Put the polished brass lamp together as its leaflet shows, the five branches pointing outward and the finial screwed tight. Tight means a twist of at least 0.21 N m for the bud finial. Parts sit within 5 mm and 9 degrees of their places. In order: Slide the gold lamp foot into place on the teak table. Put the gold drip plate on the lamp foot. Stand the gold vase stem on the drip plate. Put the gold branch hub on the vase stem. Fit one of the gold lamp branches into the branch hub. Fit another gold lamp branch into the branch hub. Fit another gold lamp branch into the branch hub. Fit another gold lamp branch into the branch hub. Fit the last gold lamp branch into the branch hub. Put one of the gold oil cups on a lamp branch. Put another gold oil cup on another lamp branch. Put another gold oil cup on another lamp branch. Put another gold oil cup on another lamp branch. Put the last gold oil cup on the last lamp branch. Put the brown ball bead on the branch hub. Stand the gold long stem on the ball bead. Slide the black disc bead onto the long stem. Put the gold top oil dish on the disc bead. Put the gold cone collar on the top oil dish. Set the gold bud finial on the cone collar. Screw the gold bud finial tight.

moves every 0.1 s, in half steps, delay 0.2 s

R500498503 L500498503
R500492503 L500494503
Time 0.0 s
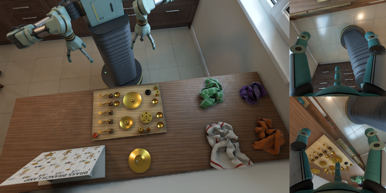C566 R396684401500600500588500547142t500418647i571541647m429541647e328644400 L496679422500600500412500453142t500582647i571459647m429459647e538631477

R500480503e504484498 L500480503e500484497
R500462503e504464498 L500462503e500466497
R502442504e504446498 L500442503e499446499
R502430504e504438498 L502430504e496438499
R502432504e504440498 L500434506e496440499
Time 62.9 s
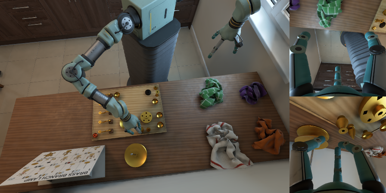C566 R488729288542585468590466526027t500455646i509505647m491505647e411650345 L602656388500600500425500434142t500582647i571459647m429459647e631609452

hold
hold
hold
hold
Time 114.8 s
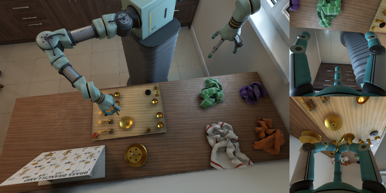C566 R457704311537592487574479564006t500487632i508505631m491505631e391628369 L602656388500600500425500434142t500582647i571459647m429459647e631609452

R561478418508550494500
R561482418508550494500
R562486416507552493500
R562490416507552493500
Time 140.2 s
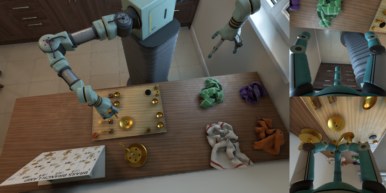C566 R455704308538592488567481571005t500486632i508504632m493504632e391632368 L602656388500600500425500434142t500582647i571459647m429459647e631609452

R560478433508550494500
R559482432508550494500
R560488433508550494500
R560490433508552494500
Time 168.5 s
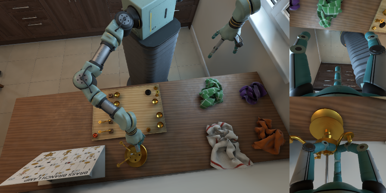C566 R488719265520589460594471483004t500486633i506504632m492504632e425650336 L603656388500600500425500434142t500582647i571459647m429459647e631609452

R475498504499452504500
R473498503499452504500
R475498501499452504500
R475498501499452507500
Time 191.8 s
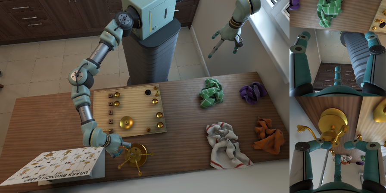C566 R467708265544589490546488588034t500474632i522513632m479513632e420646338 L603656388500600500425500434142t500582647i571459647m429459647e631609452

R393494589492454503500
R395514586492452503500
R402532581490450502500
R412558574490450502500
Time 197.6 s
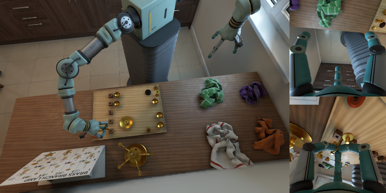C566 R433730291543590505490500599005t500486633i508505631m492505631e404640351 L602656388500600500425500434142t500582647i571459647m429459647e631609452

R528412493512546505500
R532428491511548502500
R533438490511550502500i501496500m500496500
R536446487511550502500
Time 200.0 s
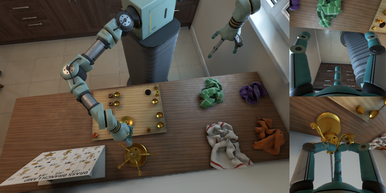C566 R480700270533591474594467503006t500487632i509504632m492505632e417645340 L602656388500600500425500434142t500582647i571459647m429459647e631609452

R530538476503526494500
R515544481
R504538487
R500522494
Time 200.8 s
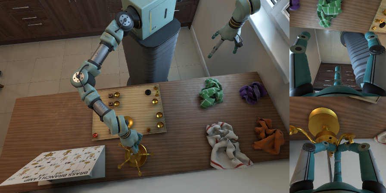C566 R487709264531590470591463482006t500487632i509504632m492505632e423651337 L602656388500600500425500434142t500582647i571459647m429459647e631609452

hold
R500496503500502500500
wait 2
R500496506498500496500
R500496506495500490500t500504498m502496497
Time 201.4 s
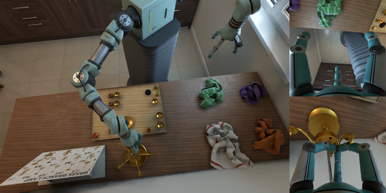C566 R487709264531590470591463482006t500487632i509504632m492505632e424651337 L602656388500600500425500434142t500582647i571459647m429459647e631609452

R499500504492502485500
R497500503489502479500
R497502503486502477500
R497504506486502474500
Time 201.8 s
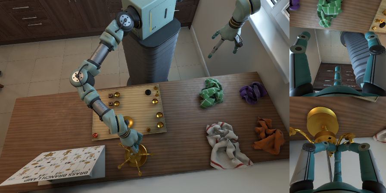C566 R487709264535588467589458482005t500487632i509504632m492505632e421651338 L602656388500600500425500434142t500582647i571459647m429459647e631609452

R499502504488502478500
R499504504489502482500
R499504504494502489500
R499508504
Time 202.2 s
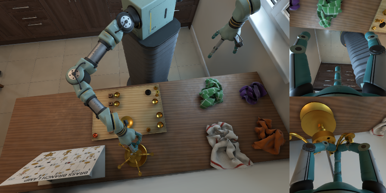C566 R487710264546580461582445485005t500487632i509504632m492505632e416650342 L602656388500600500425500434142t500582647i571459647m429459647e631609452

hold
hold
hold
hold
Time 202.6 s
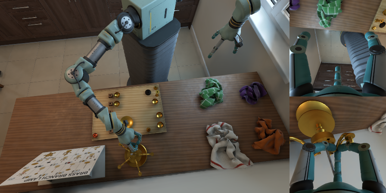C566 R487712264548577459580442485005t500487632i509504632m492505632e415651342 L602656388500600500425500434142t500582647i571459647m429459647e631609452

R500498503501498501500
R501502501504498501500
hold
R502502504
R499500504
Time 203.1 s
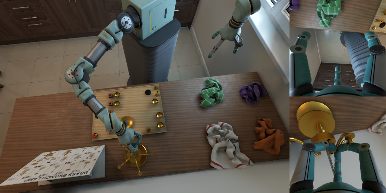C566 R487712264548578460580443485005t500487632i509504632m492505632e416651342 L602656388500600500425500434142t500582647i571459647m429459647e631609452

hold
R496498504
hold
R497498503
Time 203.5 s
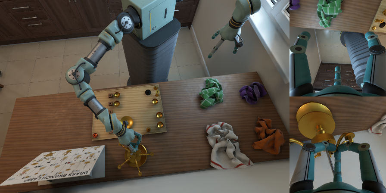C566 R487713264548578461581443485005t500487632i509504632m492505632e416651342 L602656388500600500425500434142t500582647i571459647m429459647e631609452

R499500501i498497497m501496498
R499500501
hold
R500498503
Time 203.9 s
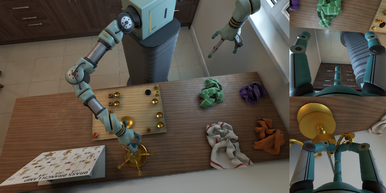C566 R487713264548578461581443485005t500487632i509504632m492505632e416651342 L602656388500600500425500434142t500582647i571459647m429459647e631609452

hold
hold
R502498504497500503500
R502498504496500507500
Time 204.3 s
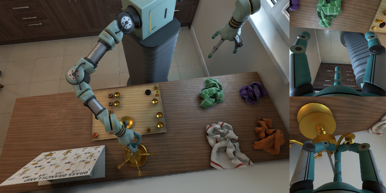C566 R487714264548578461581443485005t500487632i509504632m492505632e416652342 L602656388500600500425500434142t500582647i571459647m429459647e631609452

R505500507493500510500
R506502505492500515500
R507504507490498518500
R507504507488498519500
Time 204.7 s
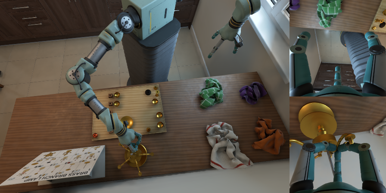C566 R487715264545580459583446486005t500487632i509504632m492505632e416652342 L602656388500600500425500434142t500582647i571459647m429459647e631609452

R505502507490500518500
R506502505492500515500
R503506506
R502510504
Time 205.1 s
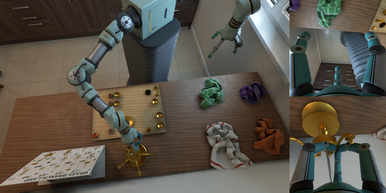C566 R488716264537581455588454490005t500487632i509505632m492505632e418652341 L602656388500600500425500434142t500582647i571459647m429459647e631609452

R500514503
R500514503
hold
hold
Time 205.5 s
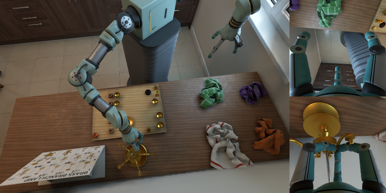C566 R488718264535581454589456490005t500487632i509505632m492505632e418654340 L602656388500600500425500434142t500582647i571459647m429459647e631609452

hold
hold
R496498504500494500500
R493498505500486500500
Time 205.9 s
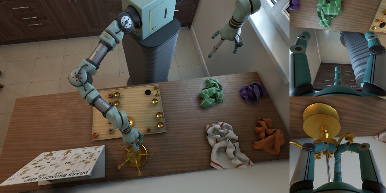C566 R488719265535581454589456490005t500487632i509505631m492505631e419654340 L602656388500600500425500434142t500582647i571459647m429459647e631609452

R486498506500476500500
R483498506500466500500
R479498505500462500500
R478498504500458500500
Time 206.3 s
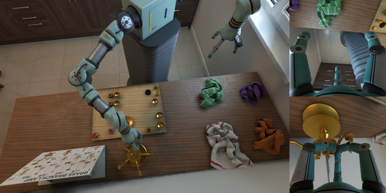C566 R487719265540582458590456500005t500487632i508505631m492505631e417653341 L603656388500600500425500434142t500582647i571459647m429459647e631609452

R476498503500458500500
R477498501499458499500
R482498502499464499500
R487498502499472499500
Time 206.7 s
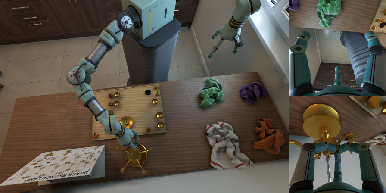C566 R484719266548582469587456520005t500487632i508505631m492505631e417653341 L602656388500600500425500434142t500582647i571459647m429459647e631609452

R493498502500482500500
R496498502
hold
hold
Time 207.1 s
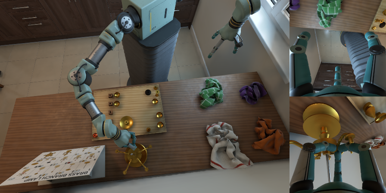C566 R482719266552581475584456531005t500487632i508505631m492505631e418653341 L602656388500600500425500434142t500582647i571459647m429459647e631609452

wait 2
Rt500502499i499498499m501498499
R500498503t500499500i499500500m501500500
Rt500498500i501501500m499501500
Rt500497500i503501500m497501500
Rt500496500i504502500m496501500
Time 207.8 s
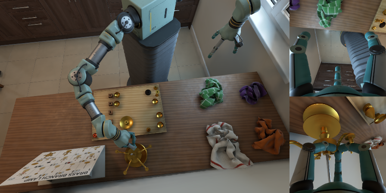C566 R482719266552581475584456531007t500486632i509506632m492506632e418653341 L602656388500600500425500434142t500582647i571459647m429459647e631609452

Rt500492500i509505500m490504500
Rt500491501i512507501m486507501
Ri509505501m489505501
Rm495503501
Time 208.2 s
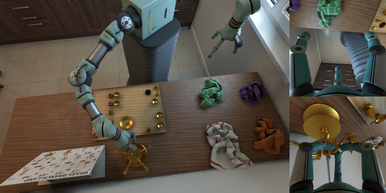C566 R482719265552582475584456531025t500478632i517510632m483510632e418654341 L602656388500600500425500434142t500582647i571459647m429459647e631609452

hold
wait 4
R500490503
R500480503
R500466506
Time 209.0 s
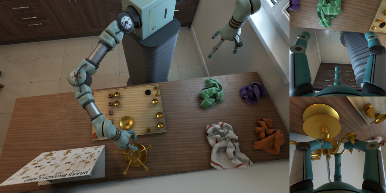C566 R482719266552581475584456531034t500475633i521513632m478513632e418653341 L602656388500600500425500434142t500582647i571459647m429459647e631609452

R501456511
R497446524499498501500
R489440542499498504500
R478444566500494508500
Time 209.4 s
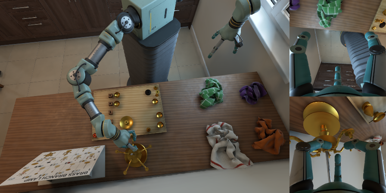C566 R482714266552581475584455531034t500475633i521513632m478513632e416651342 L602656388500600500425500434142t500582647i571459647m429459647e631609452

R466456594502490515500
R456472614502486521500
R451482626504484525500
R448492631503484527500
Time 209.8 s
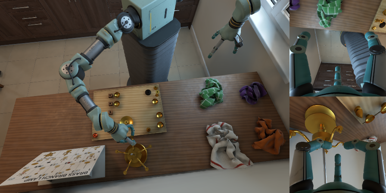C566 R478707277549584477585460534034t500475633i521513632m478513632e407641348 L602656388500600500425500434142t500582647i571459647m429459647e631609452

R449500634504484528500e456438552
R449508634506484527500
R449516634506482527500
R448524631507482525500
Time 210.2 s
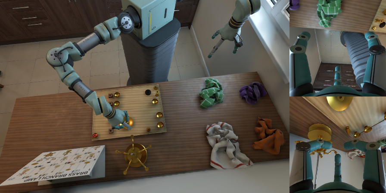C566 R470706297537591482587473541034t500475633i521513632m478513632e399629357 L602656388500600500425500434142t500582647i571459647m429459647e631609452

R450532630507482525500
R450536627507482525500
R450540627508482524500
R450540627510482525500
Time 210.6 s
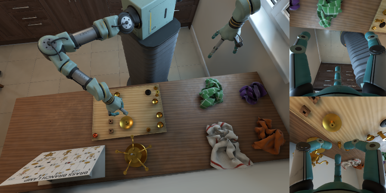C566 R461710318525596488586484549034t500475633i521513632m478513632e395620364 L602656388500600500425500434142t500582647i571459647m429459647e631609452

R451542628510482525500
R452544624508482524500
R455550618510484522500
R460560604508486518500
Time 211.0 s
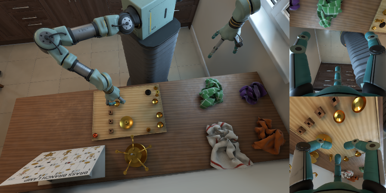C566 R452718338512599494582493557034t500475633i522513632m478513632e395616366 L602656388500600500425500434142t500582647i571459647m429459647e631609452

R467574587508488515500
R476580562506490511500
R485580540503494508500
R493568523
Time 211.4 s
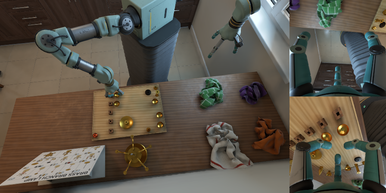C566 R446728354503600499578499563034t500475633i522513632m478513632e396620363 L602656388500600500425500434142t500582647i571459647m429459647e631609452

R496552513
R499532507
R500516503
hold
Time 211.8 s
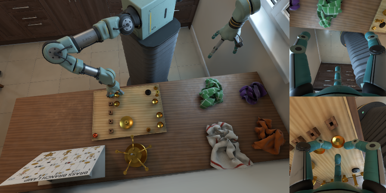C566 R444739358500600500577500564034t500475633i522513632m478513632e398628359 L602656388500600500425500434142t500582647i571459647m429459647e631609452

hold
hold
hold
hold
Rt500492501i507504502m493504502
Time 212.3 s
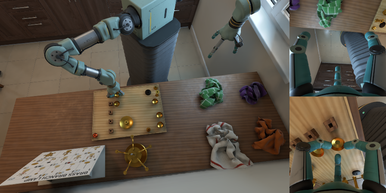C566 R444741358500600500577500564034t500475633i522513632m478513632e398629358 L602656388500600500425500434142t500582647i571459647m429459647e631609452

Rt500489505i511506506m490505506
Rt500490506
Rt500495504
Rt500497502
Rt500499500
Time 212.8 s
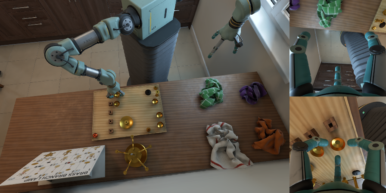C566 R444741358500600500577500564057t500464638i532518638m469518638e398629358 L602656388500600500425500434142t500582647i571459647m429459647e631609452

Rt500499500
Rt500500499
hold
hold
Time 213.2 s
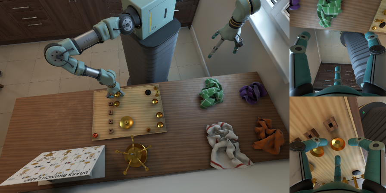C566 R444741358500600500577500564058t500463638i532519638m468518638e398629358 L602656388500600500425500434142t500582647i571459647m429459647e631609452

R500508503
R500518503
R500530503
R499536501
R499534501
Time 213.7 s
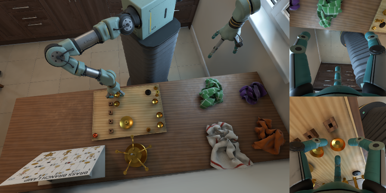C566 R444743358500600500576500564058t500463638i532519638m468518638e398631357 L602656388500600500425500434142t500582647i571459647m429459647e631609452

R500526503
R500514503
R502506504
hold
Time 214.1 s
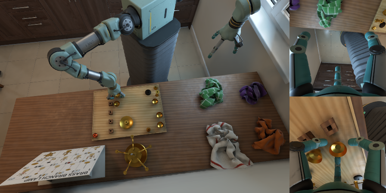C566 R444748358500600500577500564058t500463638i532519638m468518638e400635355 L602656388500600500425500434142t500582647i571459647m429459647e631609452

hold
hold
Rt500502499i496498495m503498495
Rt500505494i495497494m504498494
Rt500505495m504498495
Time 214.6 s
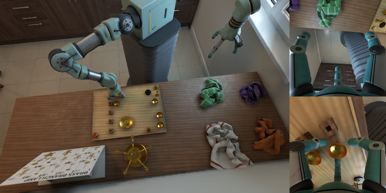C566 R444749358500600500577500564058t500463638i532519638m468518638e400636355 L602656388500600500425500434142t500582647i571459647m429459647e631609452

Ri496498498m504498498
Ri496498499m504498499
Rt500501500i496497500m504498500
Rt500502500i496497500m504498500
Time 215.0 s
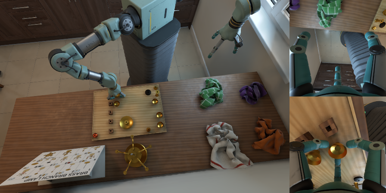C566 R444749358500600500577500564046t500468633i526515633m474515633e400636355 L602656388500600500425500434142t500582647i571459647m429459647e631609452

Rt500503500i496498500m504498500
Rt500503500i496498500m504498500
Rt500503500i499500500m501500500
Rt500501499i496498499m504498499
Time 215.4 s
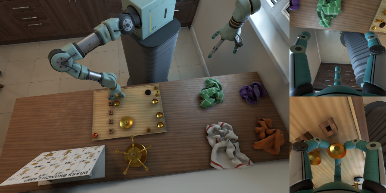C566 R444749358500600500577500564038t500470633i522513633m478513633e400636355 L602656388500600500425500434142t500582647i571459647m429459647e631609452

Rt500503498i493496497m507496497
Ri492495496m508495496
hold
Ri494497497m506497497
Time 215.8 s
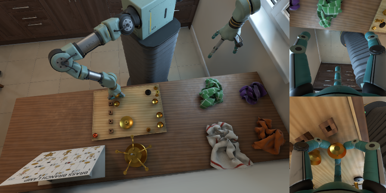C566 R444749358500600500577500564036t500471633i521512633m479512633e400636355 L602656388500600500425500434142t500582647i571459647m429459647e631609452

hold
Rm506497497
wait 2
R500484503
R500470503
R500454503
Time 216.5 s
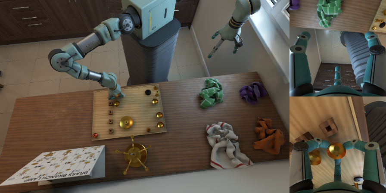C566 R444749358500600500577500564035t500471632i520511632m479512633e400635355 L602656388500600500425500434142t500582647i571459647m429459647e631609452

R500442503
R499426501
R503410497
R510398480
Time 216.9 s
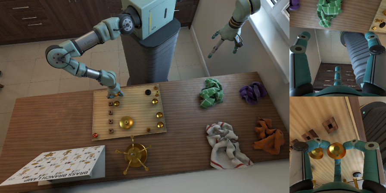C566 R444741358500600500577500564035t500471632i520511632m479512633e398629358 L602656388500600500425500434142t500582647i571459647m429459647e631609452

R521394457
R535404426
R543420404
R550432389
